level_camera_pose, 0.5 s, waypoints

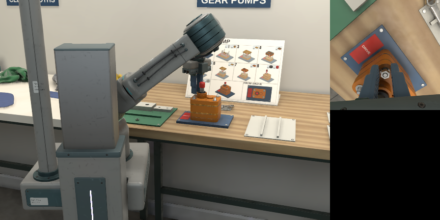R 121 387 1445, 0 100 0, 78 0 63, 18. Camera 492, 0 31 95, 100 1 0
R530597611500600500578500563018

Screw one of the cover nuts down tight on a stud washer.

R530597610500600500514500599018
